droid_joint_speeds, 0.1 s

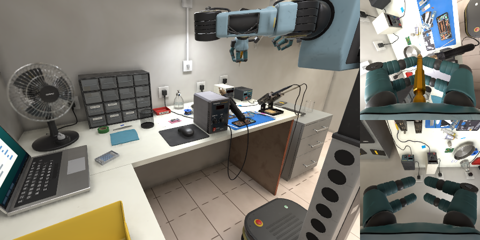R joints 55 57 -36 133 60 -102 -34, 471 -223 1169, 57 1 -82, 0 100 0, 13, tips 19 -15 109, 19 15 109, -19 14 109, -19 -14 109. L joints 85 56 -77 130 -105 80 -125, 445 117 1116, 38 -22 -90, -86 28 -43, 4, tips 19 10 109, 19 -11 109, -19 -5 108, -19 6 107. Torso joints 787. Base. Camera -335 847 1214, 83 -41 -39, -45 -89 -2

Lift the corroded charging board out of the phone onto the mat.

[0.00, 0.00, 0.00, -0.01, 0.00, 0.01, -0.01, 0.88, 0.000, 0.000, 0.000, 0.000, 0.000, 0.000, 0.000, 0.000, 0.000, 0.000, 0.000, 0.000, -0.22, 1.21, 0.28, 0.12, 0.53, -1.12, -1.60, 1.00, 0.000, 0.000, 0.000, 0.000, 0.000, 0.000, 0.000, 0.000, 0.000, 0.000, 0.000, 0.000, 0.000, 0.000, 0.000, 0.00]
